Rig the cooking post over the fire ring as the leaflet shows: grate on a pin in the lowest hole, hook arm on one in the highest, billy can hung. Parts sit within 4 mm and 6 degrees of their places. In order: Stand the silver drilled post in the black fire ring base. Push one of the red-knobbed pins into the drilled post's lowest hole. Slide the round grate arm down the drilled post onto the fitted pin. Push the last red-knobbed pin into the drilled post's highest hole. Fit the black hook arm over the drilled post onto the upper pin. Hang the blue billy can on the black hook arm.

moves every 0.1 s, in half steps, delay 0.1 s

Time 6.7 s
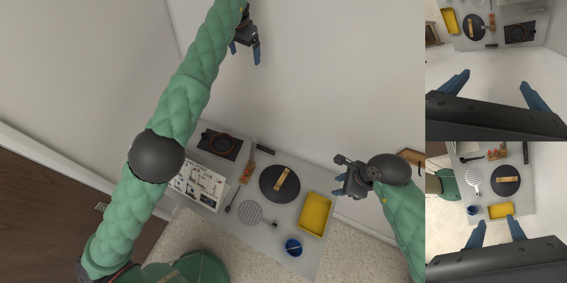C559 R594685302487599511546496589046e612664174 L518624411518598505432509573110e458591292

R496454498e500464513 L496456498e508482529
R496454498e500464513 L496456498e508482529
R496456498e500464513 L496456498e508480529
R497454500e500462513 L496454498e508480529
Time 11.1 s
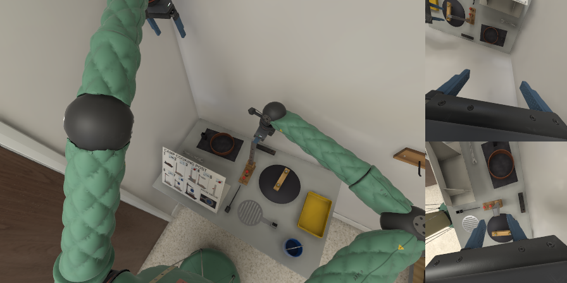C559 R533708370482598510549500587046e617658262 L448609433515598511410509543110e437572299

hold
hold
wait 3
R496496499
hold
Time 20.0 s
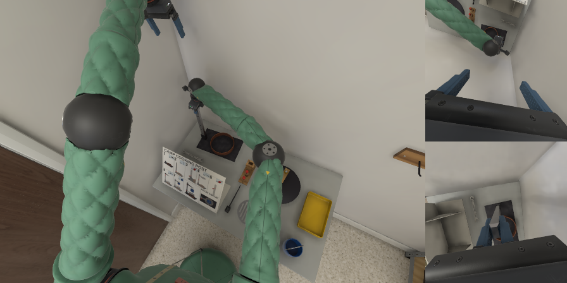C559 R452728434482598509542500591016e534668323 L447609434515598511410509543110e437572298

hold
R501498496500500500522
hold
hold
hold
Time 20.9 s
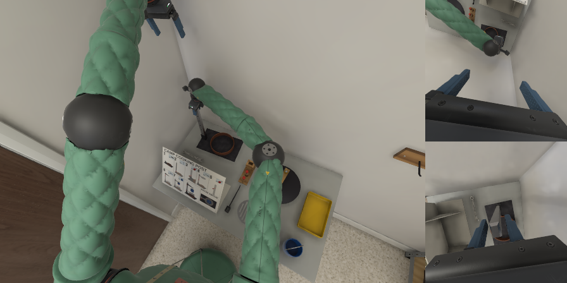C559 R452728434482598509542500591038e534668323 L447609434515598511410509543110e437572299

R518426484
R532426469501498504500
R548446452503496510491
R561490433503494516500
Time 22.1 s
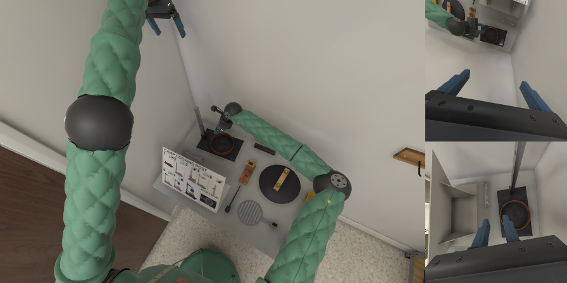C559 R484737396452587513533505594029e594686290 L448609433515598511410509543110e437573299

R565580418504502520500
R563578418506504519500
R565578418508506519500e563564397
R565574418510508518500e558554395
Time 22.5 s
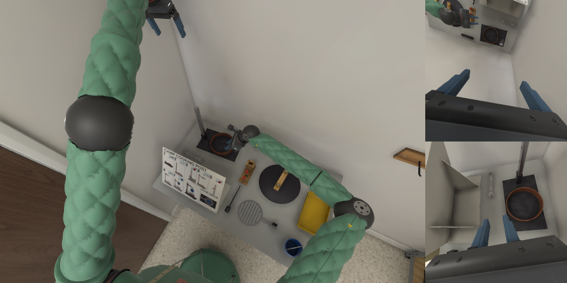C559 R496752382442580516534506594029e607697274 L448609433515598511410509543110e437573299

R565572418510508518500
R566574415509510516500
R567570419509510516500
R564568422511512515500
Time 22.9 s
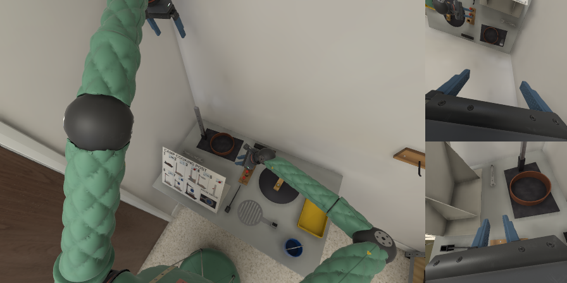C559 R512770363434570527540503591029e622708243 L448608433515598511410509543110e437572299

R558560428511512515500
R549548441510510512500
R538538453507506508500
R529528464506506506500
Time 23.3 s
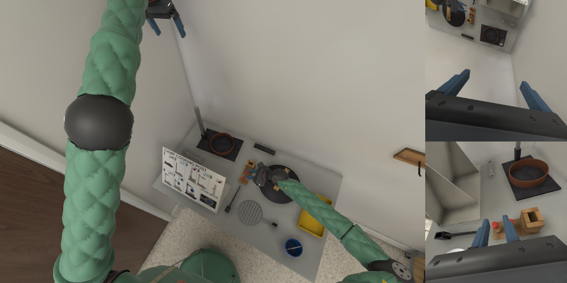C559 R523781350430561536546501589029e626712228 L448608433515598511410509543110e437572300

R518518476
R508510485502502501500
R502502493
hold
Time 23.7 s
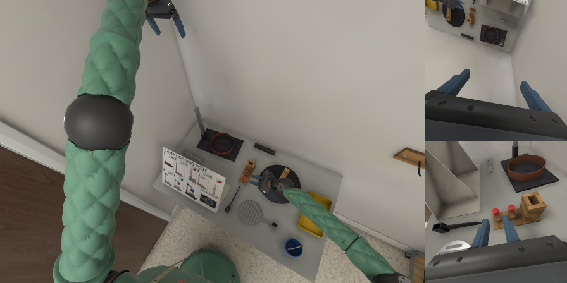C559 R528786344429558540549500587029e628714219 L448609433515598511410509543110e436573300

hold
hold
hold
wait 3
R494498500
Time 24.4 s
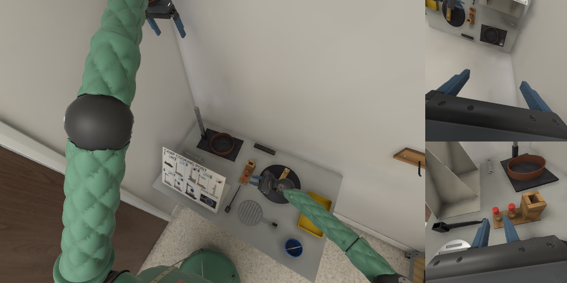C559 R528786344429558540549500587029e628714219 L448609433515598511410509543110e437572300

R492498500
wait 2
R498496499
hold
R494498502
R485504505501500502500e491512519
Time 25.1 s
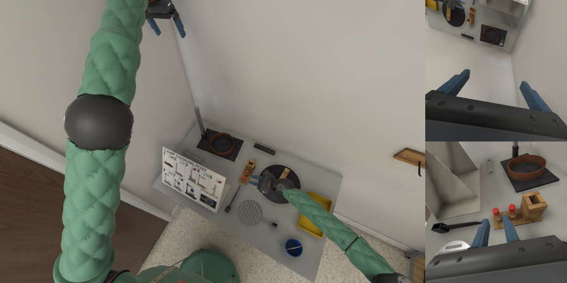C559 R527786345429558540549500587029e627714220 L448609433515598511410509543110e437572300

R472514513
R462524518
R456528520
R458524519
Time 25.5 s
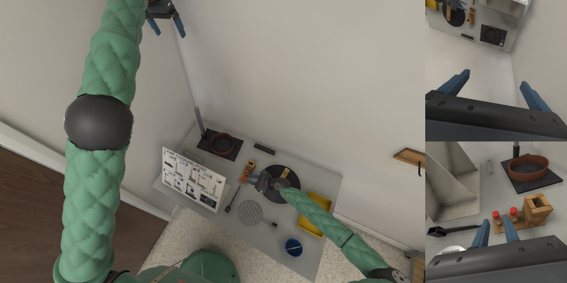C559 R522790348428557540549500587029e624718226 L448609433515598511410509543110e436573300

R471516515
R481510508
hold
R495498497
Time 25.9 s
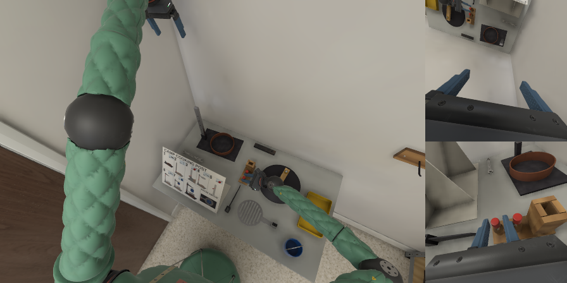C559 R517794351428557540549500587029e622720230 L448609433515598511410509543110e437572300

R497498497500500500471
R496498499
hold
hold
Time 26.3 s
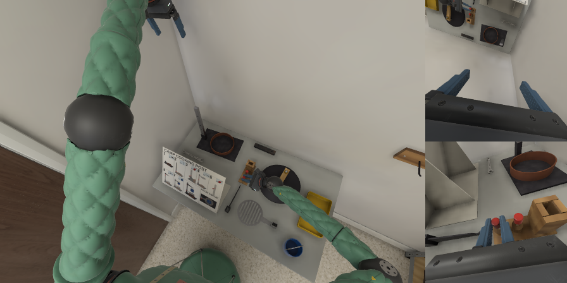C559 R516794351428557540549500587016e622720230 L448609433515598511410509543110e437572300

hold
hold
R498488499
R498478499
R498456499
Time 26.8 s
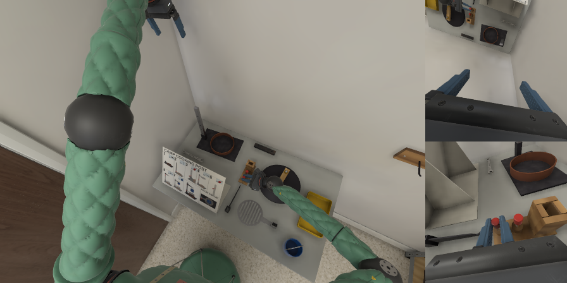C559 R517792351428557540549500587016e623719230 L448609433515598511410509543110e437572300

R496436499
R492416502503498495500
R483412507503494491500
R463424524507484481500e491464561
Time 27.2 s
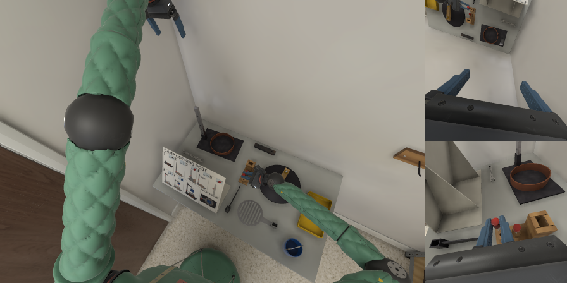C559 R515778352429559540547498588016e625712231 L448609433515598511410509543110e437572300

R443448540509474468500
R427480556514466456500
R419506564516462449500
R413522566517460447500
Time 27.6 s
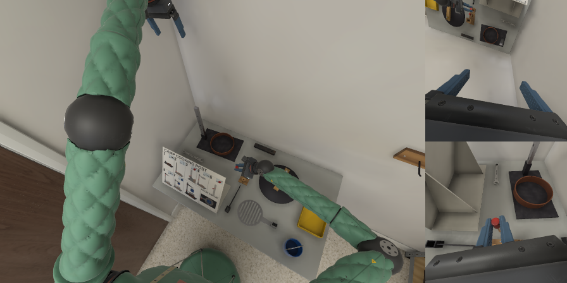C559 R504772360438571532528482594016e621707246 L448609434515598511410509543110e436573300

R415526565517460447500e412484644
R417526565517460447500e403478640
R417526565519460446500e391476638
R416526567519460446500
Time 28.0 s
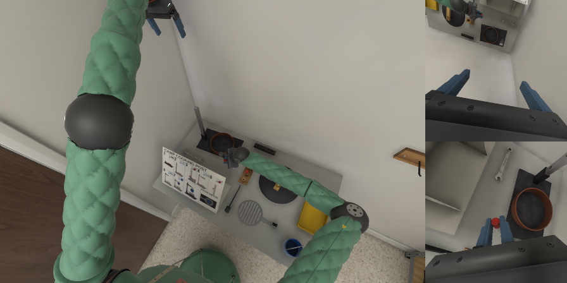C559 R487778375459588526490467594016e604703274 L448609433515598511410509543110e437572299

R418524569517460447500
R418520569517460447500
R419518571520462448500
R417516571520460448500
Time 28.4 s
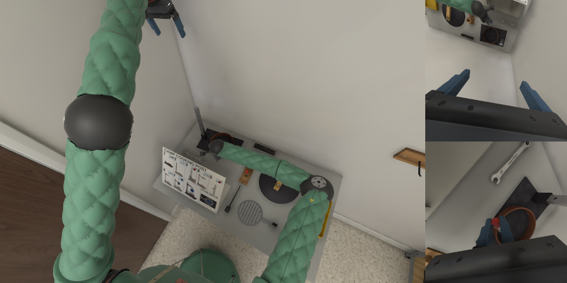C559 R471784390486594530451467581016e580697299 L448609434515598511410509543110e437572299

R418514569518460449500
R418510569518460449500
R425508564517464451500
R436504557514470458500
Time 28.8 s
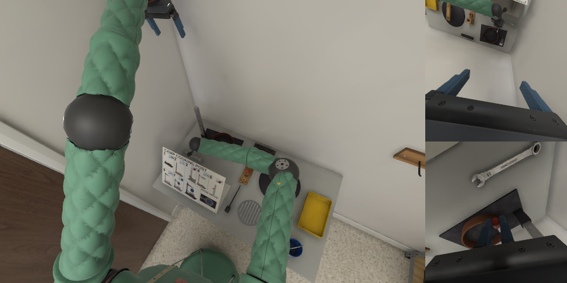C559 R453787406513590542419485557016e544690319 L447609433515598511410509543110e437572299

R445502546512474465500
R462502533509480476500
R477500520506486486500
R488498510504492493500
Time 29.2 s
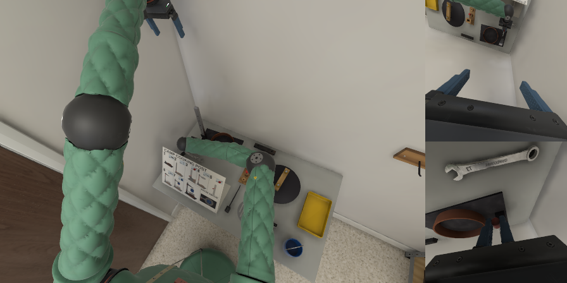C559 R444788414522584550410497544016e529688323 L447609434516598511410509543110e437572299

R495498504501498496500
hold
R499498498500500500500
R501496498
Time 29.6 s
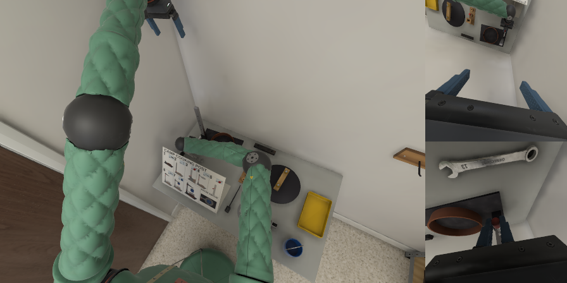C559 R443788415524583551410500543016e525688324 L447609434515598511410509543110e437572299

hold
hold
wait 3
R505496496
R507496496
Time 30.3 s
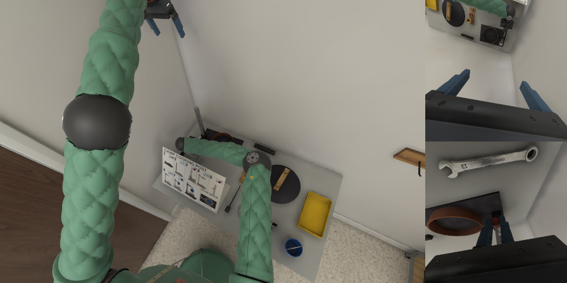C559 R443788415524582551409500542016e526688324 L447609434515598511410509543110e437572299

hold
hold
hold
R502496499
R505496503
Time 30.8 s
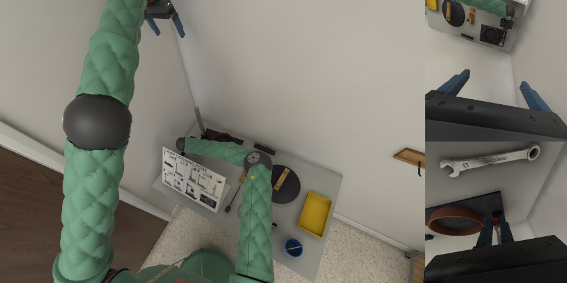C559 R444788415524582551409500542016e526688324 L447609434515598511410509543110e437572299

R509498508
R510498512
R510496514
R510496514502498499500
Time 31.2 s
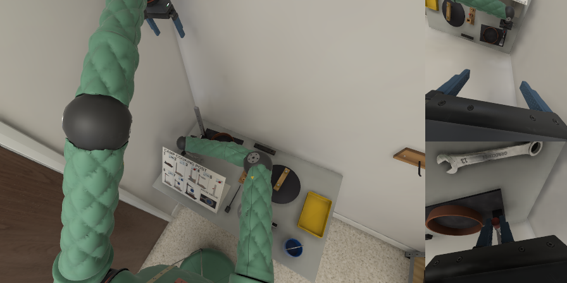C559 R445789417524583551409500542016e526688324 L447609434515598511410509543110e437572299

R511496515
R508496514
R507494510
R506496506
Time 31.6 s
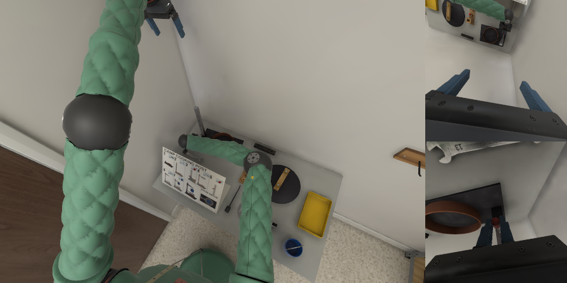C559 R447789421523582552409500542016e526688324 L447609434515598511410509543110e437572299

hold
hold
hold
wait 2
R502496501
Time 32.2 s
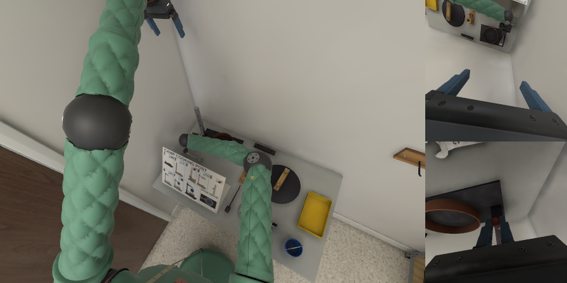C559 R448788422523582552409500541016e526688324 L447609434515598511410509543110e437572299

R506496506
R508496514
R512496519
R512496519
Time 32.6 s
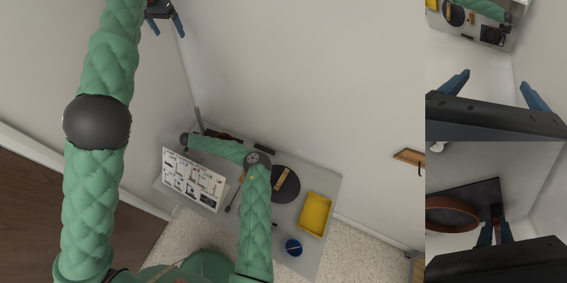C559 R449788424523582552409500542016e526689324 L447609434515598511410509543110e437572299

R512496517
R507496510
R506496505
hold
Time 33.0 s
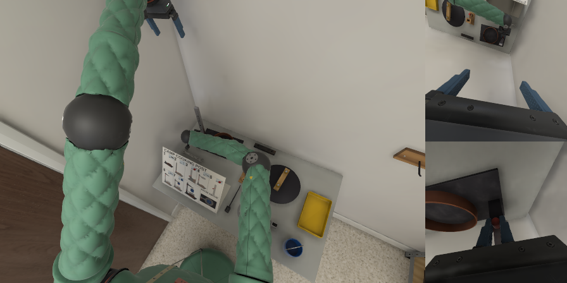C559 R450788428523582552409500542016e525689324 L447609434515598511410509543110e437572299

hold
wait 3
R501496498500502500522
hold
R501496498500500500500
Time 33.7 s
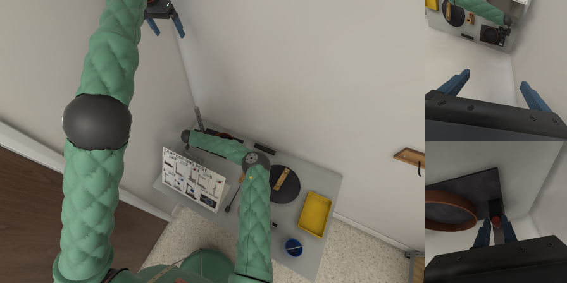C559 R450788428524582552409500542035e525689324 L447609434515598511410509543110e437572299

hold
R500492494
R496482487
R494464475498500501500
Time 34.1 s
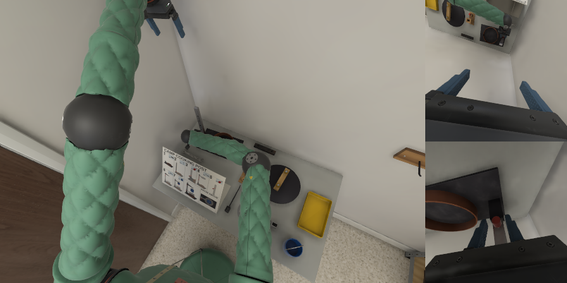C559 R450787427524582552409500542038e525688324 L447609434515598511410509543110e437572299

R495444456496500501500
R510436436491500505519
R531442417484502509500
R562460408476502511500
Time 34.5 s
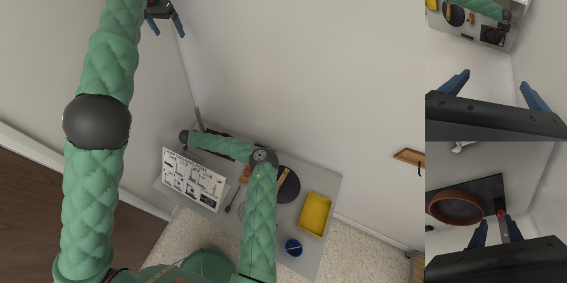C559 R451777418522585548409499542038e532682323 L447609434516598511410509543110e437572299

R585474401469502514500
R598486403467502516500
R603488404465502517500
R606488401465502517500e618504441
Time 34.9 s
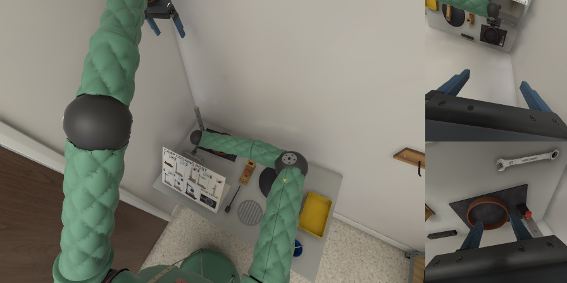C559 R468773399513594530410499543057e555677316 L447609433515598511410509543110e437572299

R604484402465502517500e612504437
R600482403467502516500e602506436
R603482400465502517500e600510430
R598478403467502516500
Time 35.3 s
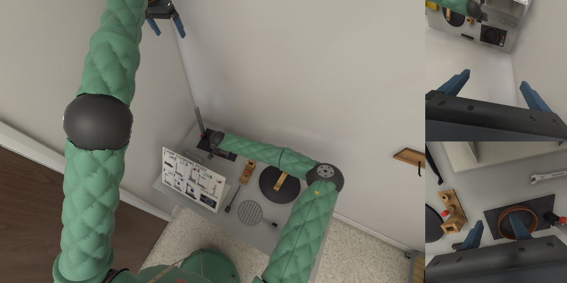C559 R489770379502600508411498545057e580675302 L448609433515598511410509543110e437572299

R598480403467502514500
R597484400469502514500
R595486398469502516500
R594490396467502516500e573514415
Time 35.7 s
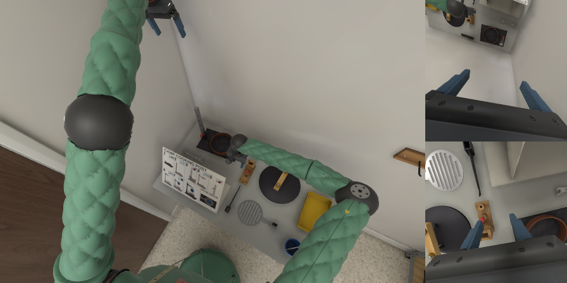C559 R510766359491599486411498546057e600676285 L448609433515598511410509543110e437572299

R595496394467502516500e563516418
R593502392467502514500e559516417
R591510393469502514500
R587518394469500516500
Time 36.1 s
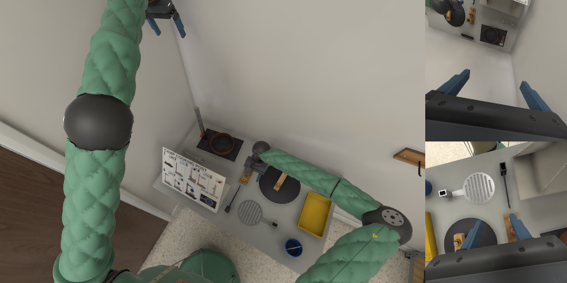C559 R531767335479591464412499548057e618678261 L448609433515598511410509543110e437572299

R586530392467500516500
R579542395469502516500e532528432
R574550398471502513500
R569558402472500513500
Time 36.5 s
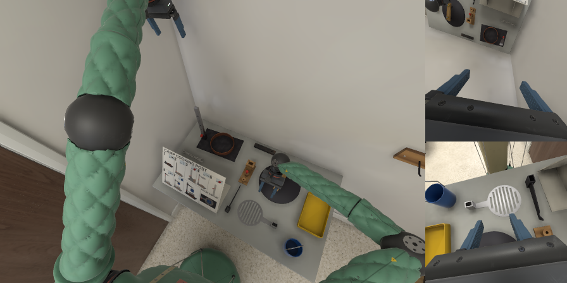C559 R546773316470580448413499549057e625682247 L448609433515598511410509543110e437572300

R559562413476500511500
R549560427480502510500
R535552443483500507500
R523540458489500503500e496520501
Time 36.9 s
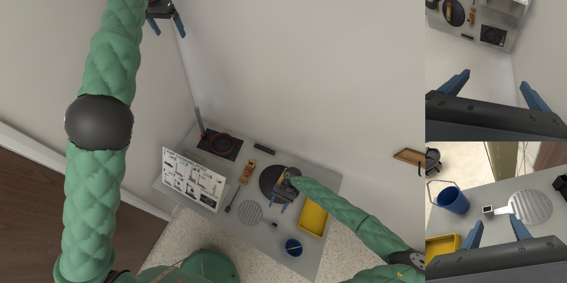C559 R558786299463568436413499550057e629688235 L448609433515598511410509543110e436573300

R514528471492500502500
R511518480494500502500
R505510488
R502502493
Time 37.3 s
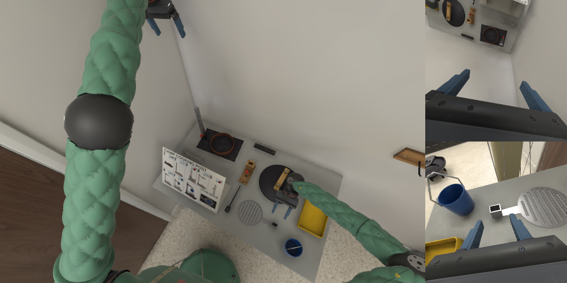C559 R561792293462563432413500550057e629691233 L448609433515598511410509543110e437572300

hold
hold
hold
hold
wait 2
